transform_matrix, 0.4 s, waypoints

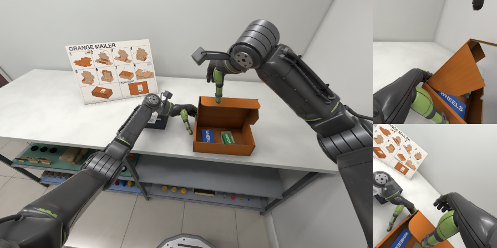R 549 -29 1061, 16 5 -99, 95 28 17, 82, tips 15 -8 124, 21 90 126, 4 88 126, -12 86 122, -28 91 108. L 571 12 857, -41 -70 -59, -86 51 0, 96, tips 15 13 123, 21 -107 124, 3 -108 125, -13 -108 121, -28 -105 101. Base. Head 7 46. Camera 104 10 1338, 69 8 -72, 12 -99 0
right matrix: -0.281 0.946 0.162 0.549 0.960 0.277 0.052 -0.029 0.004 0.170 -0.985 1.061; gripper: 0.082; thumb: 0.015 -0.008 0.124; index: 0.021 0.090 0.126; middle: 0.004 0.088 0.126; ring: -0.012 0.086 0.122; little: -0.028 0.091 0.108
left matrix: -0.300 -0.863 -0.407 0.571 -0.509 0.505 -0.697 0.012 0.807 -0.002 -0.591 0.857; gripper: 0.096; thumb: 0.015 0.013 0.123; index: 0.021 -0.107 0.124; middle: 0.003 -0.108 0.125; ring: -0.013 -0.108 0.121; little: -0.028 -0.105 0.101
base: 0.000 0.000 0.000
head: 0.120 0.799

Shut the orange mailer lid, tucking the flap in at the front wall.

right matrix: -0.281 0.946 0.162 0.549 0.960 0.277 0.051 -0.029 0.004 0.170 -0.986 1.062; gripper: 0.054; thumb: 0.015 0.009 0.125; index: 0.021 0.078 0.126; middle: 0.004 0.077 0.126; ring: -0.012 0.076 0.122; little: -0.028 0.079 0.109
left matrix: -0.300 -0.863 -0.407 0.572 -0.510 0.505 -0.696 0.011 0.807 -0.001 -0.591 0.857; thumb: 0.015 0.014 0.123; index: 0.021 -0.108 0.123; ring: -0.012 -0.108 0.121; little: -0.028 -0.106 0.102
base: -0.001 0.000 0.000
